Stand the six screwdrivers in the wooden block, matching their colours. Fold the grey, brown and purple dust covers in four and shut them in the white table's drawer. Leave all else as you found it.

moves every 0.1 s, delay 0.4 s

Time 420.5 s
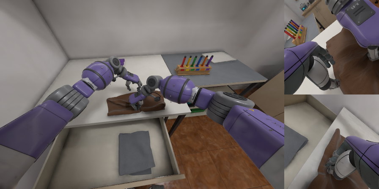C548 R493625335500600500401500488000t514538623i521547625m504546624r487547622e571563294 L488615368500600504401500488040t515481624i524425625m507426625r490460566e442560298 E500549

R500500497
hold
hold
hold
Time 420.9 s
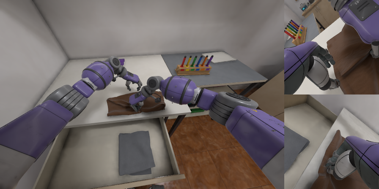C548 R493625332500600499401500488000t514538623i521547625m504546624r487547622e573563294 L488615368500600504401500488040t515481624i524425625m507426625r490460566e442560298 E500549

hold
L500510499
L501520497
L501524496
L500521497
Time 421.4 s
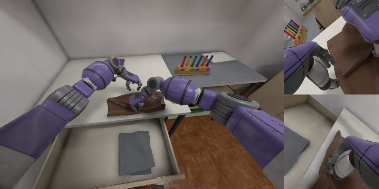C548 R493625332500600499401500488000t514538623i522547625m504547624r487547622e573563294 L488615368500600504401500488040t515481624i524425625m507426625r490460566e442560298 E500549

L500513499
L500505500
hold
hold
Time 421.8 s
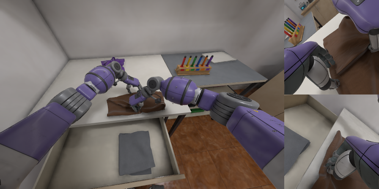C548 R493625332500600499401500488000t514538623i522547625m504547624r487547622e573563294 L488624367500600504401500488040t515481624i524425625m507426625r490460566e444563297 E500549

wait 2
L500502500
L500503500i500500501
L500503500
L500504500i500500501
hold
Lt500497500i500503500m500502500
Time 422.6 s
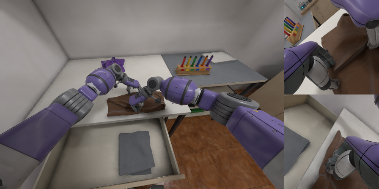C548 R493625332500600499401500488000t514538623i522547625m504547624r487547622e573563294 L488626367500600504401500488040t515481624i524426625m507426625r490460566e445563297 E500549

Lt500495500i500506500m500505500
hold
L498503499t500496500i500506500m500505500
Lt500496500i500506500m500505500
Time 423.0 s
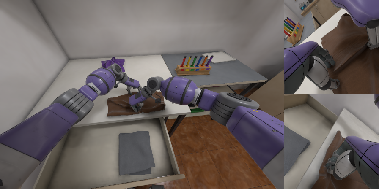C548 R493625332500600499401500488000t514538623i522547625m504547624r487547622e573563294 L488626367500600504401501488039t515481624i524427626m507426625r490460566e445563297 E500549

L498504500t500496500i500506500m500505500
Lt500496500i500506500m500505500
Lt500496500i500507499m500505500
Lt500496500i500507499m500505500
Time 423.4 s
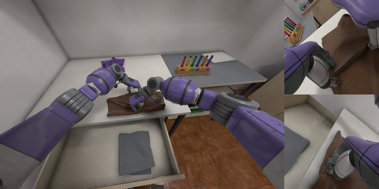C548 R493625332500600499401500488000t514538623i522547625m504547624r487547622e573563294 L488625367500600504401501488029t515476624i524432626m507432625r490460566e445564297 E500549

Lt500496500i500506500m500505500
Lt500496500i500504500m500505500
L499504499t500496500i500504500m500505500
Lt500495500i500505500m500505500
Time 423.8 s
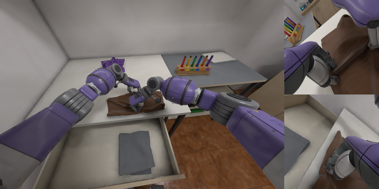C548 R493625332500600499401500488000t514538623i522547625m504547624r487547622e573563294 L488625367500600504401501488017t515471624i524439625m507438625r490460566e445563297 E500549

Lt500495500m500505500
Lt500495500i500505500m500505500
Lt500493500i499500500m500505500
Lt500496499m500506499
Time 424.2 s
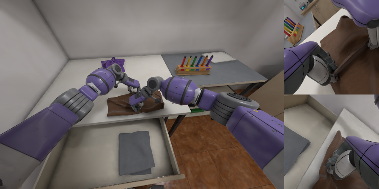C548 R493625332500600499401500488000t514538623i522547625m504547624r487547622e573563294 L488626367500600504401501488007t515466624i524445625m507444625r490460566e445563297 E500549

Lt502480493i497510496m499510495r500500499
L498504500t504463482i495520492m497518489r500500497
Lt507452471i493525488m496522485
Lr500500497
